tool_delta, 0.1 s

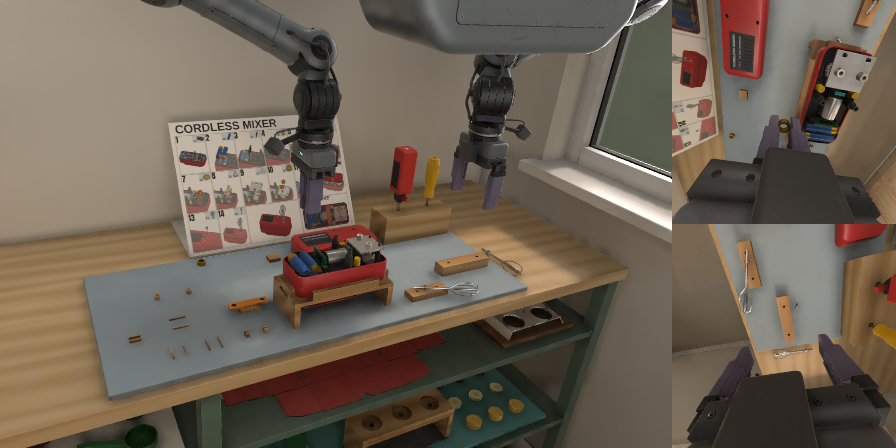R 321 442 1088, 0 100 0, -46 0 89, 94. L -16 452 1000, 0 100 0, 46 0 -89, 17. Base. Camera 642, 3 44 90, 100 -7 0

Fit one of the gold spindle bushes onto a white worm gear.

R500500500500500500500 L541535485500500500493 B500500500
